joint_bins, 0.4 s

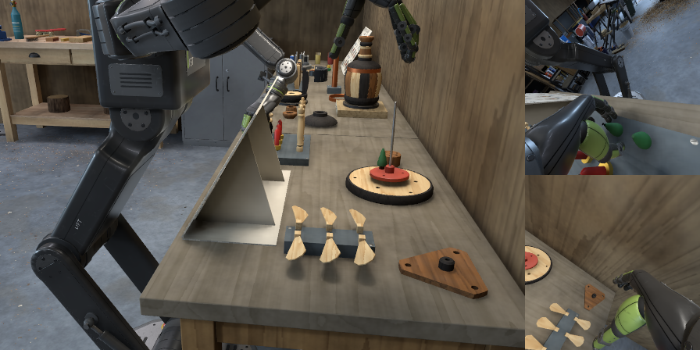R joints 98 54 -66 120 -104 98 -119, 448 -203 375, 0 0 -100, 100 0 0, 96, tips 15 -12 123, 21 106 124, 4 106 125, -13 107 122, -28 104 102. L joints 45 93 -82 114 112 -74 -126, 183 391 46, 0 0 -100, 70 71 0, 43, tips 15 -18 124, 24 -76 126, 7 -76 126, -10 -40 66, -21 -39 59. Torso joints 453. Base. Camera 362 -1007 464, -11 93 -36, 99 12 1

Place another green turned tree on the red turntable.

128 128 128 128 128 128 128 255 128 128 128 128 128 128 128 128 128 128 128 128 128 128 128 128 128 128 128 128 128 128 83 128 124 127 128 134 128 128 134 128 128 128 128 128 128 128 128 128 128 128
